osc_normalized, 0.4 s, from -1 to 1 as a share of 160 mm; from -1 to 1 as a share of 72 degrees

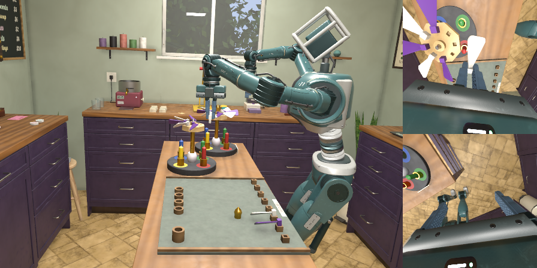R 383 -291 1139, 0 0 -100, 0 -100 0, 110. L 464 299 1116, -3 2 -100, -100 -2 3, 12. Base. Camera 189 1582 1368, 23 -94 -24, -97 -24 4

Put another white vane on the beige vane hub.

[0.000, 0.000, 0.000, 0.000, 0.000, 0.000, -1.00, 0.302, -0.259, 0.125, -0.012, 0.012, -0.317, 1.00, 0.000, 0.000, 0.000]
